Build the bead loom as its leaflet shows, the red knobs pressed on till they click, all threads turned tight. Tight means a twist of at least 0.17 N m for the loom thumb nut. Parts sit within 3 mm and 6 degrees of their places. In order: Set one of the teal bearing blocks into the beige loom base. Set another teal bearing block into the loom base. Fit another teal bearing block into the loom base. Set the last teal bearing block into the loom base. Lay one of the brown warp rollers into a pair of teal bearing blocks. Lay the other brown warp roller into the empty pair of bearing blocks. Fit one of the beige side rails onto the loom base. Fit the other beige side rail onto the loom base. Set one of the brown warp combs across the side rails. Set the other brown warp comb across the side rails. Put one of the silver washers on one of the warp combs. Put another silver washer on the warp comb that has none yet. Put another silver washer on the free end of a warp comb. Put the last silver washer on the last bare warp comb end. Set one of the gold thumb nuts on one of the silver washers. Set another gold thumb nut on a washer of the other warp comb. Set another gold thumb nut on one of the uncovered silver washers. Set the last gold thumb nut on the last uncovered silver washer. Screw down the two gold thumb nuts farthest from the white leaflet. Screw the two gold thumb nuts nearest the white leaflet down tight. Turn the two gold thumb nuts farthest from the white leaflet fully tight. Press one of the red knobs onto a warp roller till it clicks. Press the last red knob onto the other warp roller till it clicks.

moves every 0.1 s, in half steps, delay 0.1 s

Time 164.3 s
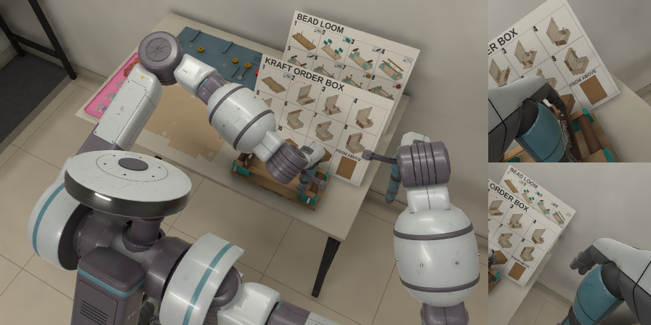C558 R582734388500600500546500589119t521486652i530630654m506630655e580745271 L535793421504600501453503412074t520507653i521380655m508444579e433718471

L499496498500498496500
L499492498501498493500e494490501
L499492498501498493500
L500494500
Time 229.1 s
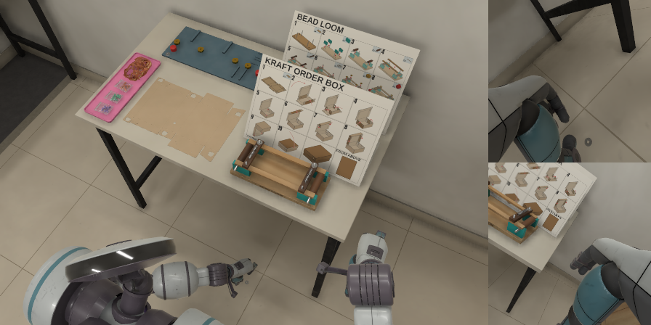C558 R560776345500600500546500589119t521486652i530630654m506630655e548771218 L476995407500600500426500432013t524465633i526418635m509445593e346913369

L502516499
L502532499
L502548499
L504556499
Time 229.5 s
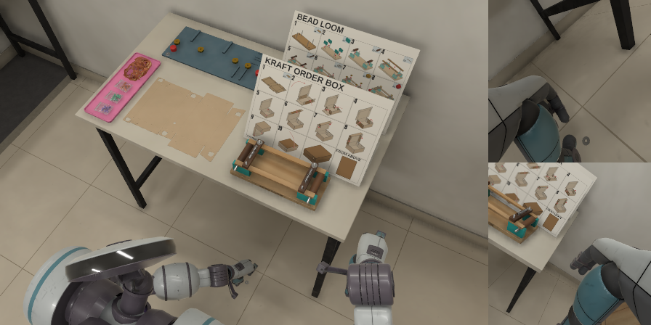C558 R560776345499600500546500589119t521486652i530630654m506630655e548771218 L477999407500600500426500432013t524465633i526418635m509445593e347913368

L504558499
L502554499
L500540500
L500526500e508500500
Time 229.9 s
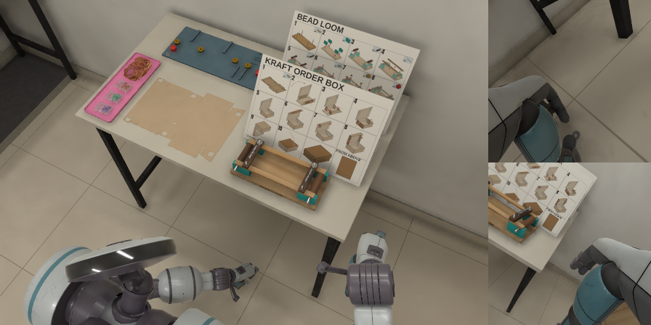C558 R560776345499600500546500589119t521486652i530630654m506630655e548771218 L478999406500600500426500432013t524465633i526418635m509445593e352914366

L500512500
hold
hold
hold
hold
